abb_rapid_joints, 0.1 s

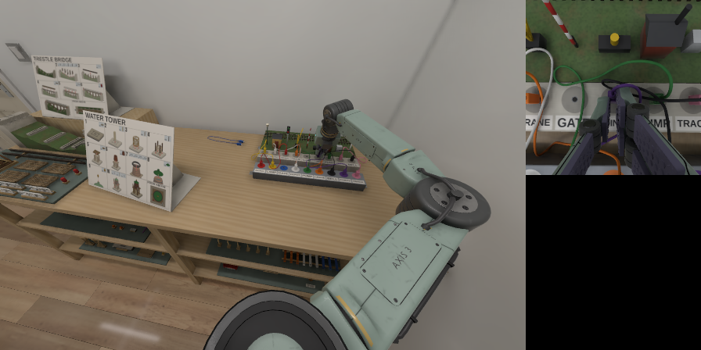R joints 53 99 -88 78 -93 71 28, 911 -139 83, 43 0 -90, -1 -100 0, 6. Torso joints 620. Base. Camera 236 13 536, 73 11 -68, 15 -99 0
MoveAbsJ [53.0,99.2,-88.4,78.3,-92.9,70.7,28.0], vmax, fine, tool0;
g_MoveTo 5.9;
Set_torso [620.3];
Set_base [0.0,0.0,0.0];

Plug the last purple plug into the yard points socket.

MoveAbsJ [52.6,97.9,-89.6,77.8,-93.6,69.8,27.9], vmax, fine, tool0;
g_MoveTo 8.0;
Set_base [-0.1,-0.1,0.0];
